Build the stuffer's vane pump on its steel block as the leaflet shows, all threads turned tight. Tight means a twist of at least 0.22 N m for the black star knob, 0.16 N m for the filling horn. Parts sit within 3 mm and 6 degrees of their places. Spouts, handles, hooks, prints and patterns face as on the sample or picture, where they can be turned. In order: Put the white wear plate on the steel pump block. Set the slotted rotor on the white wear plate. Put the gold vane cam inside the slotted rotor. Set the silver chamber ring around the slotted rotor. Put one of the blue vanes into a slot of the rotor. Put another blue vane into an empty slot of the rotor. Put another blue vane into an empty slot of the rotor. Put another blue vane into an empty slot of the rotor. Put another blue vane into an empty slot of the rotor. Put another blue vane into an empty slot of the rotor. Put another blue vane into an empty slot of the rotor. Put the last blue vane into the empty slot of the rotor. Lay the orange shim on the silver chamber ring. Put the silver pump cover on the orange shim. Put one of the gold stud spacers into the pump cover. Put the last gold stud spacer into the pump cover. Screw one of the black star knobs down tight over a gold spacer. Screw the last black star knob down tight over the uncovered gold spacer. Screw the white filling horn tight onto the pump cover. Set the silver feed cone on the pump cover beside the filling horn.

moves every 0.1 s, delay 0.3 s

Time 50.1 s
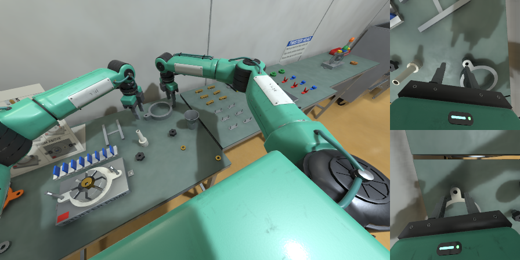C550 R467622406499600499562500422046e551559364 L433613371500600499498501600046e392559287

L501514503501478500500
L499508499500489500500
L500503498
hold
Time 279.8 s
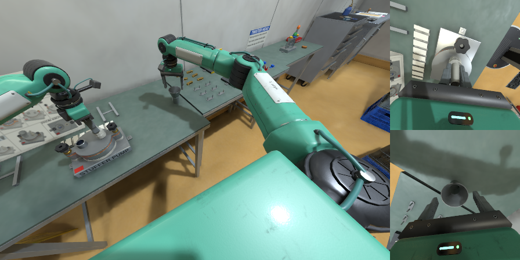C550 R472608417500600498401500514088e548556364 L404598331500600500564500424020e359555251

L502499499500562499500
L502499499500561500500
L502499498500561500500
L502499498500561500500
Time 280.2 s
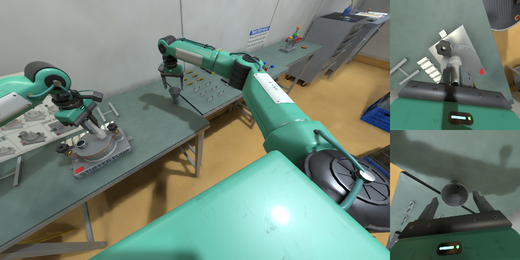C550 R472609417500600498401500514088e548557364 L404599331500600500483500401020e359556250

L502499498500562500500
L502499498500562500500
L501499498499558500500
L501499497499544500500
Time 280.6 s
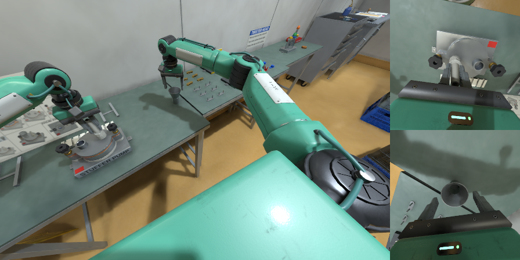C550 R472609417500600498401500514088e548557364 L404599331500600501414500449020e359557250

L501499497500526500500
L501499497500512500500
hold
hold
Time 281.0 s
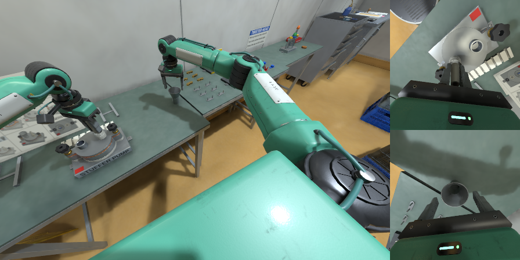C550 R472609417500600498401500514088e548556364 L404599331500600500403500525020e359557251

L500499499500500500500
hold
hold
hold
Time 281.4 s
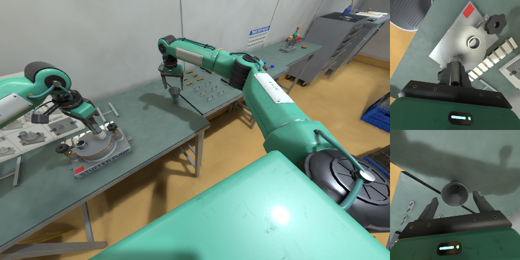C550 R472609417500600498401500514088e548556363 L404599331500600501406500535020e359557250

L500499498500499500510
L500499498500500500509
L500499498500500500500
L501499499
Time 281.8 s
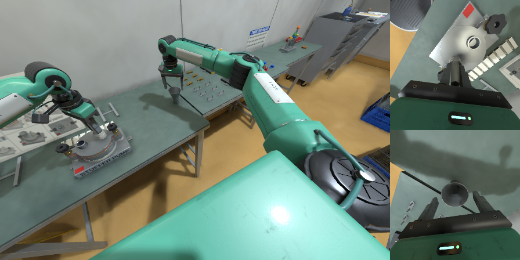C550 R472609417500600498401500514088e548556364 L404599332500600501406500535020e359557251

L501499499500499500500
L501499499499487500500
L501499498499471500500
L501499499500457500500
L500500499500447500500
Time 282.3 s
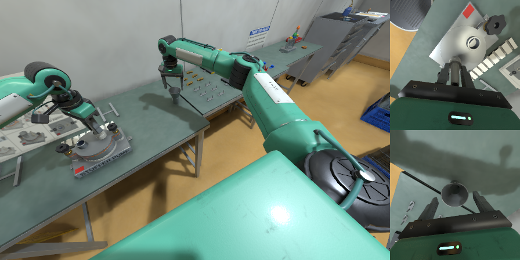C550 R472609417500600498401500514088e548557364 L404599331500600501406500535029e359557251

L500500499500443500500
L500499499500442500500
L501498499500442500500
L501499499500441500500e501498502
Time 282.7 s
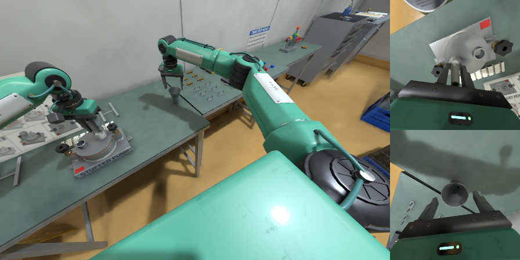C550 R472609417500600498401500514088e548557364 L404599331500600500402500480029e359558251

L501499499500441501500
L500499499500442501500
L500499499500442500500
L500499499501441500500
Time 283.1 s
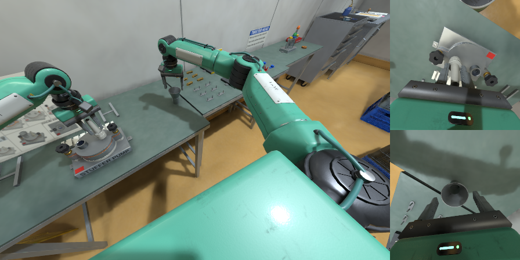C550 R472609417500600498401500514088e548557364 L404599331500600500449500414029e359558251

L500499499501441500500
L501499499500442500500
L501499499500442500500
L501499499500441500500e501498502
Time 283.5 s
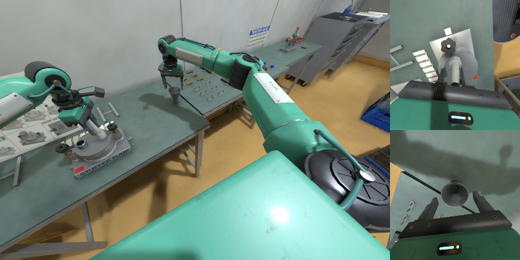C550 R472609417500600498401500514088e548556364 L404599331500600500530500405029e359557251

L500499499500441500500
L500499499500441500500
L501500499500442500500
L501499499500442500500
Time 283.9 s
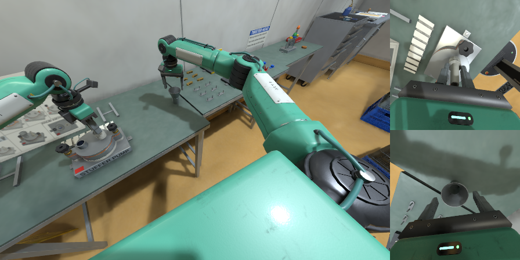C550 R472609417500600498401500514088e548556364 L404599331500600500591500458029e359557251

L501499499500442500500
L500499499500441501500
L500499499500441501500e501498502
L500499499500441500500
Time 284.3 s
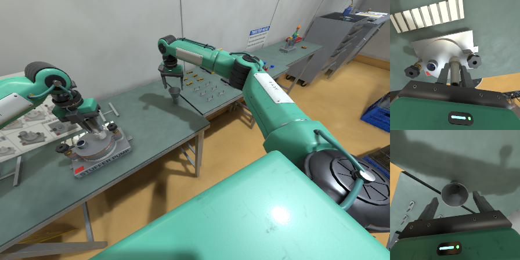C550 R472609417500600498401500514088e548556364 L404599331500600500592500539029e359557251

L501499499500441500500
L501499499500442500500
L501499499500442500500
L500499499500442500500
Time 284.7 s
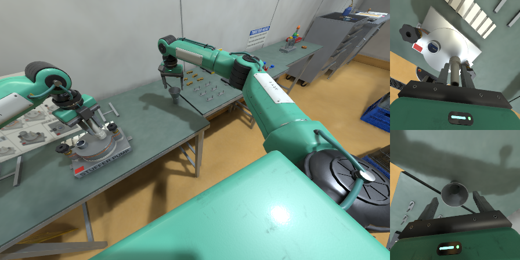C550 R472609417500600498401500514088e548556364 L404599331500600500532500595029e359557251

L500499498500455500500e501498502
L500499499500472500471
L500499499500487500500
L501499499500495500500
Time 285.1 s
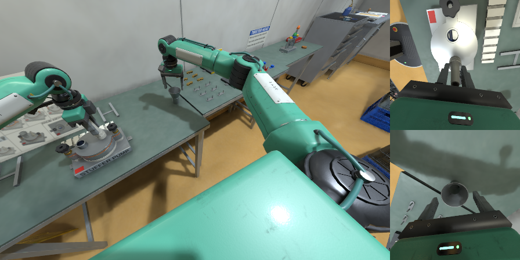C550 R472609417500600498401500514088e548557364 L404599331500600500452500588029e359558251

hold
L501499499500501500500
L501499499500513500500
L501499499500529500500
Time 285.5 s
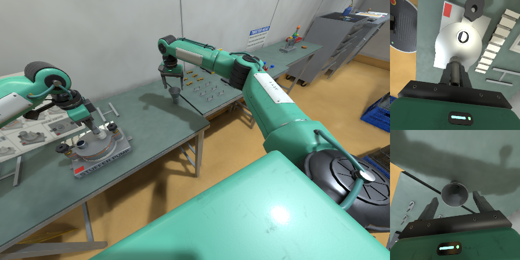C550 R472609417500600498401500514088e548557364 L404599331500600500430500572020e359557251

L501499499500544500500
L501499499500553500500
L501499499500558500500
L501499499500559500500
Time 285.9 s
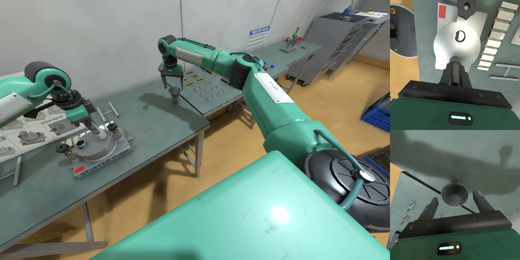C550 R472609417500600498401500514088e548556364 L404599331500600500445500583020e359557251

L501499499500558500500
L501500498500558500500
L501500498500559500500
L501500498500559500500
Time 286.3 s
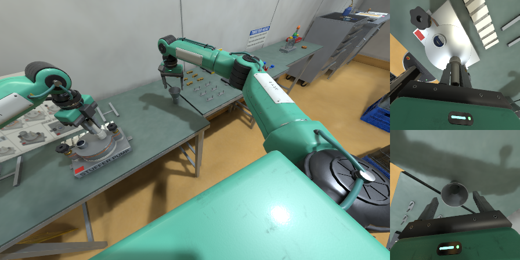C550 R472609417500600498401500514088e548556364 L404599331500600500521500598020e359557251

L501500498500559500500e501497502
L501500498500559500500
L501500498500559500500
L501500498499558500500
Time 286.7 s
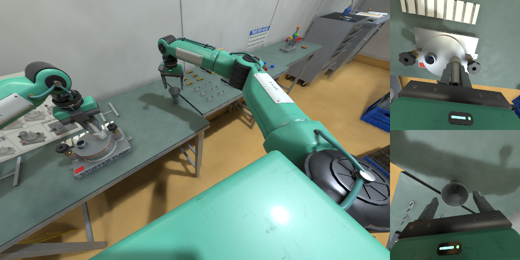C550 R472609417500600498401500514088e548556364 L404599331500600500587500550020e359558251

L501500498499559500500
L501500498500559500500
L501500498500559500500
L501500498500559500500
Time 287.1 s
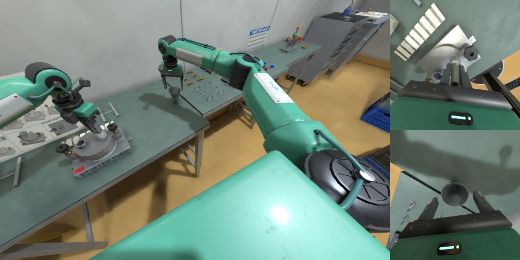C550 R472609417500600498401500514088e548557364 L404599331500600501595500469020e359557251

L500500498499558500500
L500500499499559500500
L500500499500559500500
L500500499500558500500
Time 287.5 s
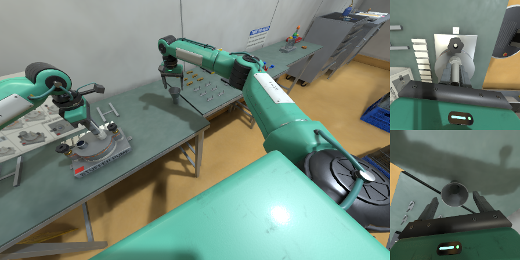C550 R472609417500600498401500514088e548557364 L404599331500600501541501409020e359558250

L500500499500558500500
L500500499500559500500
L501500499500559500500
L501500499500559500500
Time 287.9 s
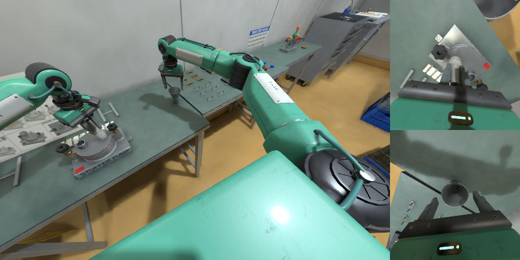C550 R472609417500600498401500514088e548557364 L404599331500600501459501409020e359558251

L501500499500558500500
L501500499500557500500e501498502
L501500499500545500500
L501500499500529500500
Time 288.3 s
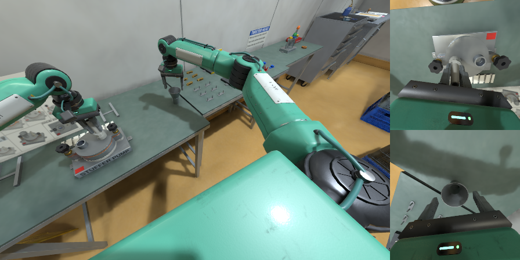C550 R472609417500600498401500514088e548557364 L404599331500600500405500470020e359558251

L501500499500514500500
hold
hold
L501500499500500500510
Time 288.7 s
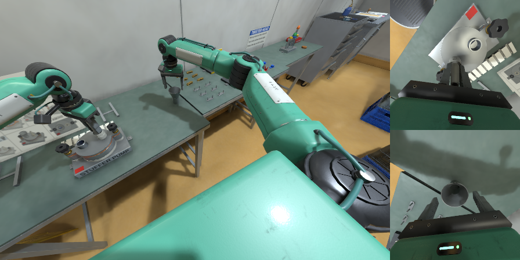C550 R472609417500600498401500514088e548556364 L404599331500600500405500532020e359557251

L501500499500500500509
hold
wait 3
L500499499500499500500
L500498499500487500500
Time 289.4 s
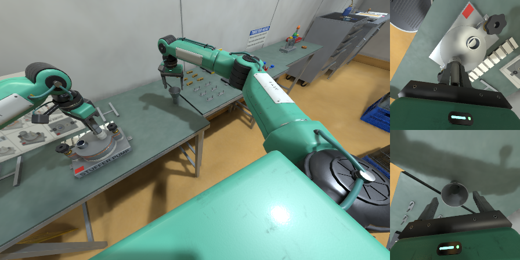C550 R472609417500600498401500514088e548556364 L404599331500600500407500536021e359557251

L500498499500471500500
L501499499500457500500
L501499499500447500500
L500499499500442500500
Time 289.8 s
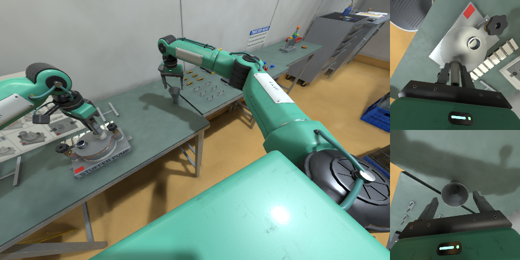C550 R472609417500600498401500514088e548556364 L404599331500600500405500530029e359558251

L500499499500441500500
L500499499500441500500e501497502
L501499499500442501500
L501499499500441501500
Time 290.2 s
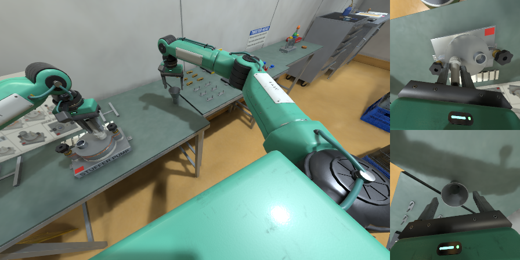C550 R472609417500600498401500514088e548556364 L404599331500600500408500461029e359558251

L501500499500442500500
L500499499500441500500
L500499499500441500500
L500499499501442500500
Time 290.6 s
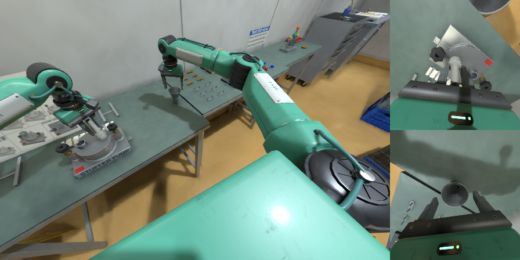C550 R472609417500600498401500514088e548557364 L404599331500600500467500405029e359557251

L501499499501442500500
L501499499500441500500
L501499499500441500500e501498502
L500499499500441500500
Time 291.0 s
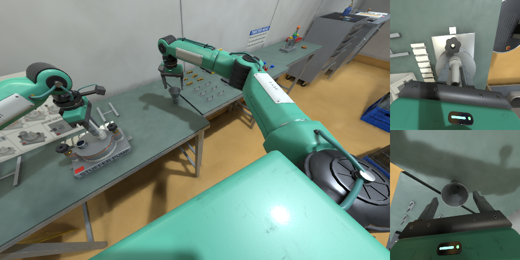C550 R472609417500600498401500514088e548556364 L404599331500600500548500413029e359558251

L500499499500442500500
L500499499500442500500
L500499499500442500500
L501499499500441500500
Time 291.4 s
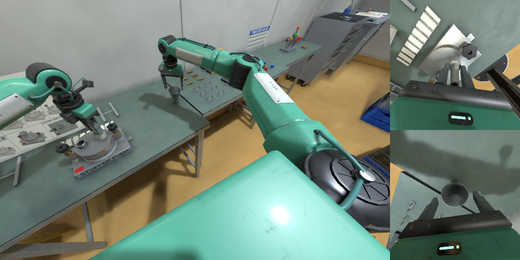C550 R472609417500600498401500514088e548556364 L404599331500600500598500478029e359557251

L501500499500441501500
L501499499500441501500
L500499499500441500500e501497502
L500499499500441500500
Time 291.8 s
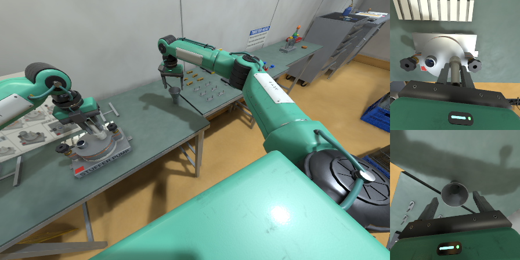C550 R472609417500600498401500514088e548556364 L404599331500600500582499557029e359558251

L500499499500441500500
L501499499500441500500
L501499499500442500500
L501499499500455500500
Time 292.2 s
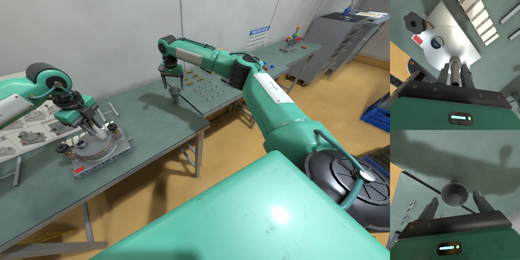C550 R472609417500600498401500514088e548557364 L404599331500600500512500599029e359557251

L500499499500472500471
L500499499500486500500
hold
hold
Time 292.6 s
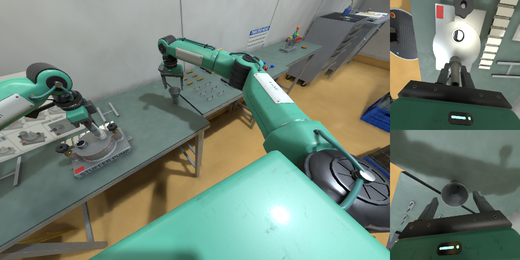C550 R472609417500600498401500514088e548557364 L404599331500600500439500579029e359558251

L501499498500502500500
L501499498500513500500
L501500498500529500500
L501500498500544500500
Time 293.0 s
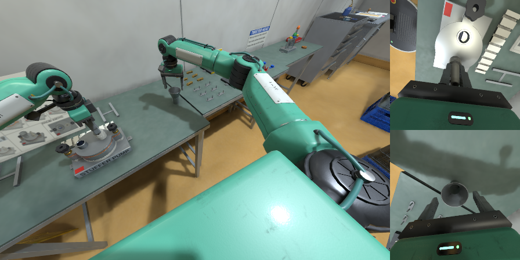C550 R472609417500600498401500514088e548557364 L404599331500600500430500571020e359558251

L500500498500553500500
L500500499500558500500
L500500499500559500500
L500500499500559500500e501497502
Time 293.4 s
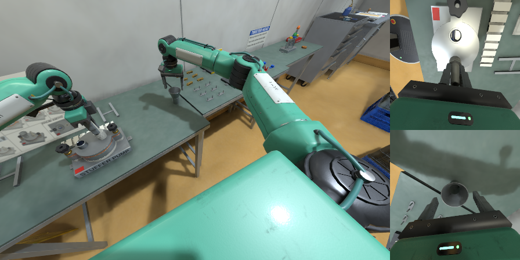C550 R472609417500600498401500514088e548557364 L404599331500600500459500591020e359558251

L500500499500559500500
L500500499500559500500
L500500499500559500500
L501500499500559500500
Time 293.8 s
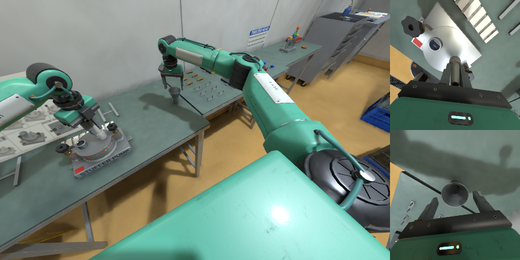C550 R472609417500600498401500514088e548557364 L404599331500600500539500592020e359558251

L501500499500558500500
L501500499500559500500
L501500499500559500500
L501500499500559500500
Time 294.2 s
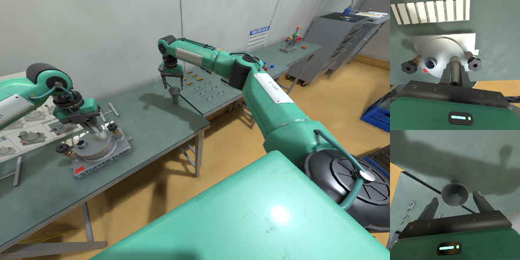C550 R472609417500600498401500514088e548557364 L404600331500600500595500532020e359558251

L501500499500559500500
L501500499500558500500
L501500499500559500500
L501500499500559500500
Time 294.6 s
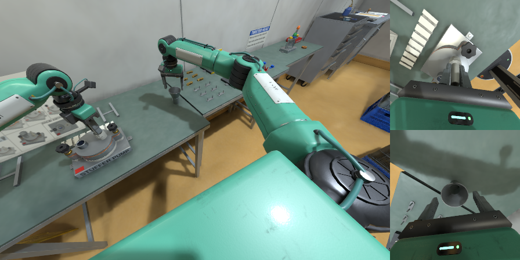C550 R472609417500600498401500514088e548557364 L404600331500600500587500450020e359558251

L501500499500559500500
L501500499500559500500
L501500499500559500500
L501500499500559500500e501498502
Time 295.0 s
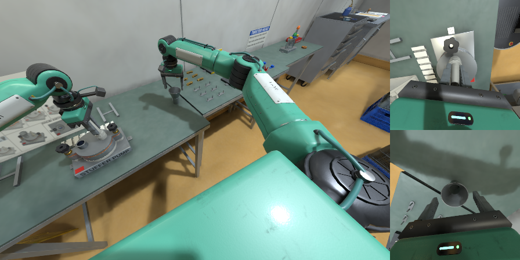C550 R472609417500600498401500514088e548557364 L404600331500600501522501402020e359558251

L501500498500559500500
L501500498500558500500
L501500498500559500500
L501500498499558500500
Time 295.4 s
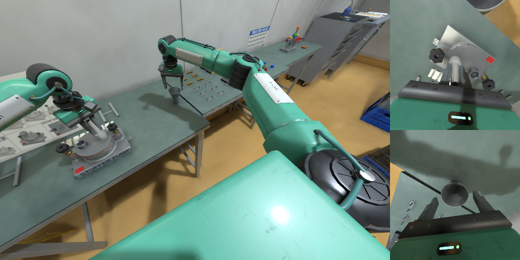C550 R472609417500600498401500514088e548556364 L404600331500600500441500419020e359558251

L501500498499558500500
L501500498500546500500
L501500498500528500500
L501500498500513500500
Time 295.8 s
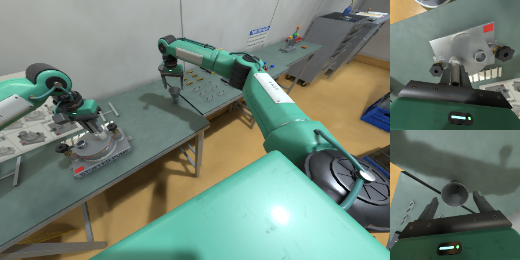C550 R472609417500600498401500514088e548556364 L404600331500600500401500489020e359558250

L501500498500505500500
hold
hold
L500499499500500500500
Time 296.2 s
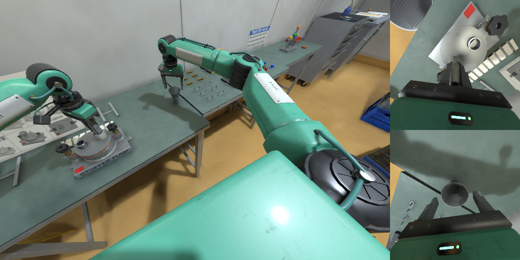C550 R472609417500600498401500514088e548556364 L404600331500600500406500535020e359558250

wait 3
L501499499500500500510
L501499499500500500509
hold
L500499499
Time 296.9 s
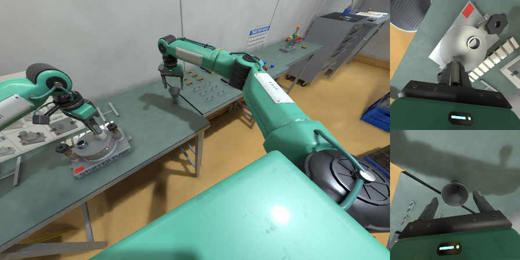C550 R472609417500600498401500514088e548556364 L404600331500600500407500536020e359558251

L500499499500496500500
L500499499500483500500
L501500498500468500500
L501500498500455500500
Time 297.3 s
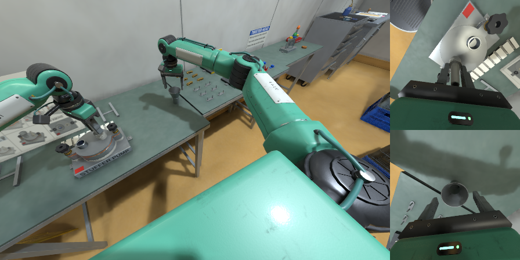C550 R472609417500600498401500514088e548556364 L404600331500600500407500536029e359558251

L501499499500448500500
L500499500500445500500
L500499499500444500500
L500499499500444500500
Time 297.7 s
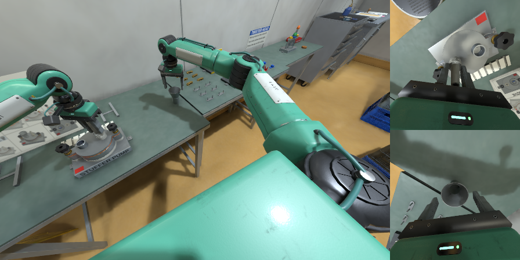C550 R472609417500600498401500514088e548556364 L404600331500600500400500496029e359558251

L501499499500444500500e501498502
L501499499500444500500
L500498499500444500500
L500499499500444500500
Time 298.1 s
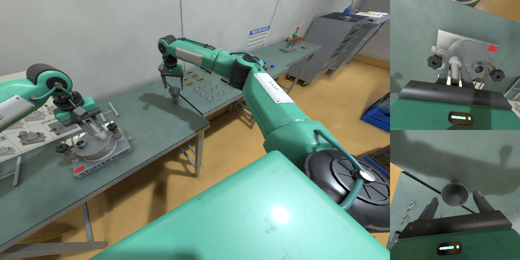C550 R472609417500600498401500514088e548556364 L404600331500600500432500427029e359559251

L500500499500444500500
L501500499500444500500
L501499499500445500500
L501499499500445500500
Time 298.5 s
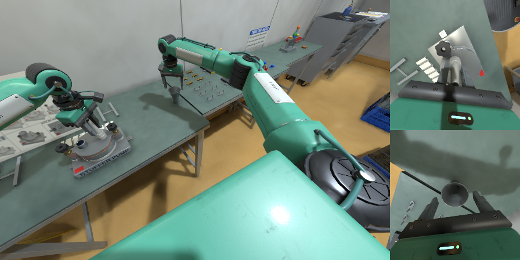C550 R472609417500600498401500514088e548556364 L404599331500600500506500400029e359558251

L500499499500444500500
L500499499500444501500e501498502
L500499499500448501500
L501498499500462500500
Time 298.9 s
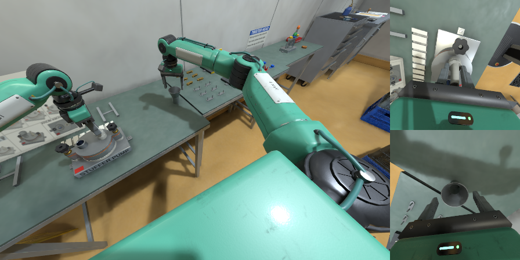C550 R472609417500600498401500514088e548556364 L404600331500600500575500434029e359559251

L501499499500477500471
L500499499500490500500
hold
hold
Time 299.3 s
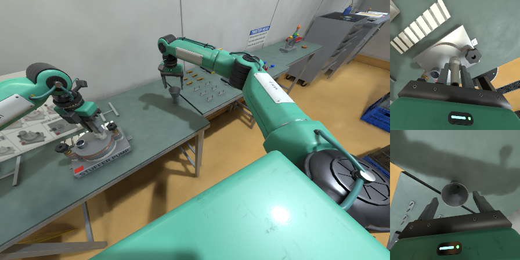C550 R472608417500600498401500514088e548556364 L404599331500600500600500498029e359558251

L501499499500503500500
L501500499500516500500
L501500499500531500500
L501500499500544500500
